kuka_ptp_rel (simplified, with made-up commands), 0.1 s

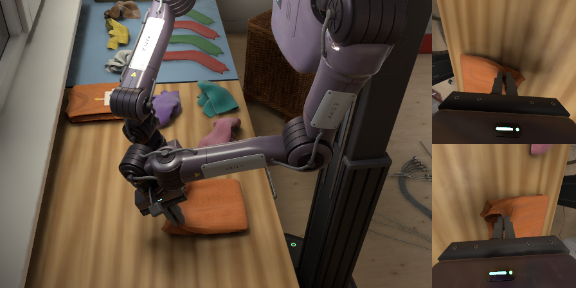R joints 65 0 -117 56 -65 12 60, 365 -13 822, -38 1 -92, -92 2 38, 3. L joints 4 -7 -6 75 -20 -103 -63, 373 111 821, -38 0 -92, 92 -2 -38, 7. Torso joints 890. Base. Camera 424 882 1717, -13 -75 -65, -99 15 3

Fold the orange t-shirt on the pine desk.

R: PTP_REL {A1 -0.59, A2 -0.75, A3 -0.55, A4 -2.15, A5 0.03, A6 1.07, A7 -1.14}
R: GRIP(0.0)
L: PTP_REL {A1 0.76, A2 0.03, A3 -0.04, A4 -1.57, A5 0.14, A6 0.49, A7 -0.02}
L: GRIP(7.6)
